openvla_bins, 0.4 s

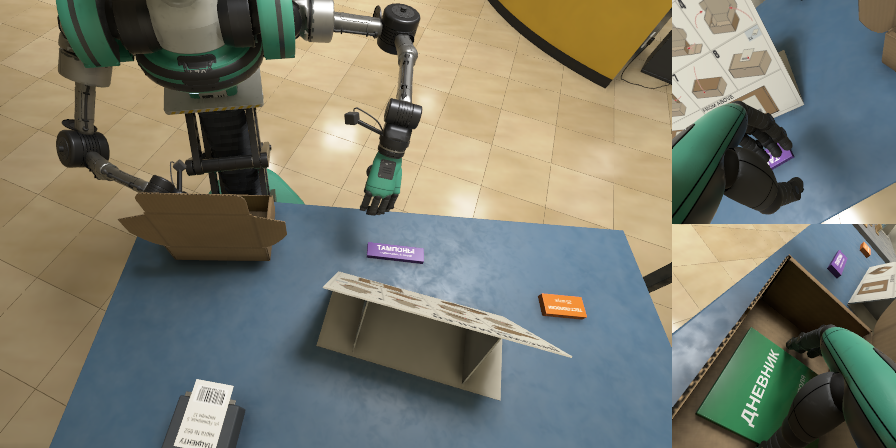R -290 22 953, -2 52 85, 100 -1 2, 96, tips 15 -19 119, 21 109 123, 4 113 121, -12 114 118, -28 111 98. L 74 -63 870, -18 37 91, 14 -91 40, 32, tips 15 -24 124, 21 -71 125, 4 -71 125, -13 -71 122, -28 -73 109. Base. Camera 1631, 4 -52 -85

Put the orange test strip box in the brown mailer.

129 117 111 128 128 128 255 128 128 128 128 128 128 128 128 128 128 128 128 128 128 128 128 128 128 128 128 128 85 128 128 128 128 128 128 128 128 128 128 128 128 128 128 128 128 128 128
